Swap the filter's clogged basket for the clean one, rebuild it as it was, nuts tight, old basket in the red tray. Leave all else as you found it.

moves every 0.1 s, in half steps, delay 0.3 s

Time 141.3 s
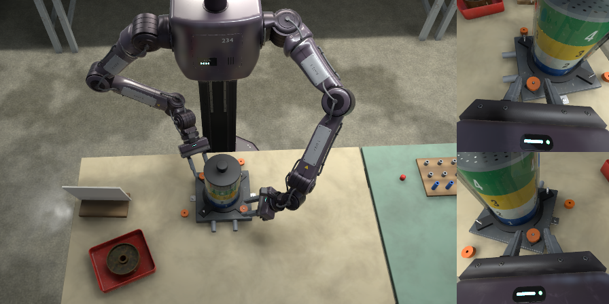C557 R479894485530565430408500461043e388828549 L520894448425565514519500598044e592794492

R457514425500462500500 L497506578500466500500
R457518421502462499500 L495508579498464501500
R455516422500462500500 L495508579498464501500
R455516422500462500500 L495510579500466500500
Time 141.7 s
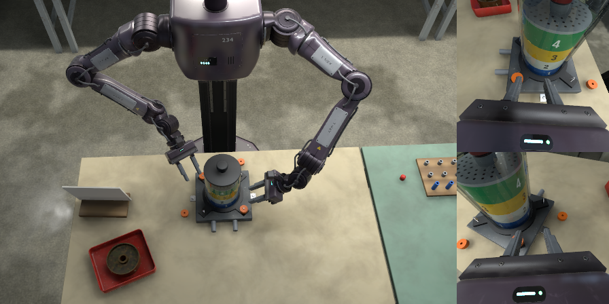C557 R470891473547564439421499438043e374810540 L524890462424565497496500600044e610790509

R459516431500466500500 L496510580501466502500
R468512445500472500500 L498510579501464502500
R481506467503482501500 L498510579500464500500
R493500485501492502500 L496510580498466501500
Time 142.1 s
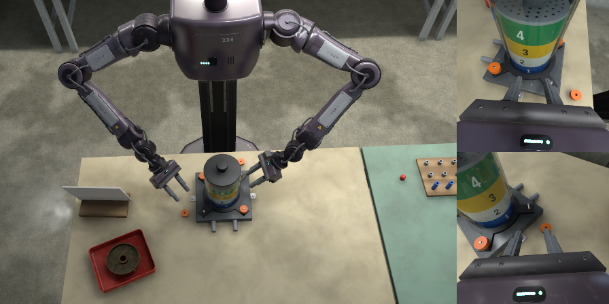C557 R461895458561564453439499421043e373806533 L523892477427565479473500596044e617791520

L499510581498466501500
R499500503 L499508581500466500500
L498508572500468500500
L499508558500474500500
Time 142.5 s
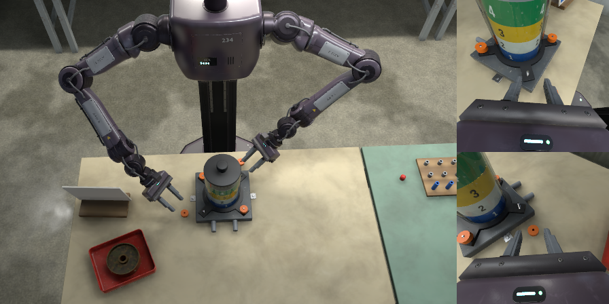C557 R458896451566564461448500414043e375807528 L522894494435564460448500586044e620795531

L498504539500482500500
hold
L499500503
hold
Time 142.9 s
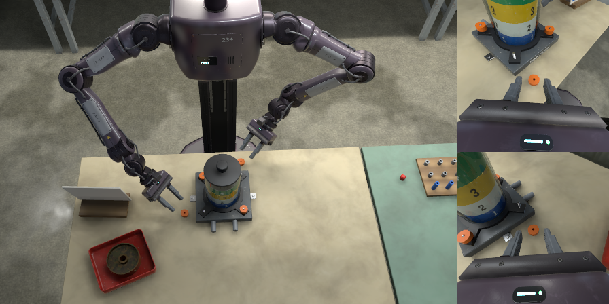C557 R458896452565564460448500414043e375807528 L522896509445565448431500572044e618803537

hold
R511512495 L493512493
R520526490 L484528486
R525534487 L481534481
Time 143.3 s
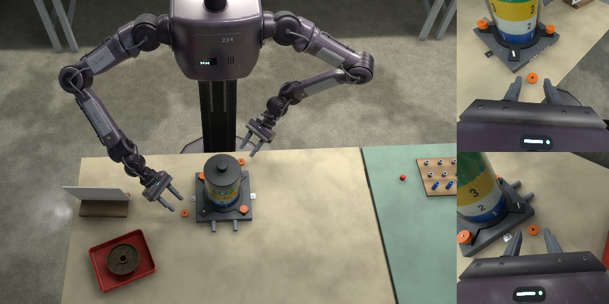C557 R458896451565564460448500414043e375807528 L522896510446565446430500571044e617805538

R525536487 L481536481
R524532489 L482534483
R518526491 L484528486
R511514495 L491514494
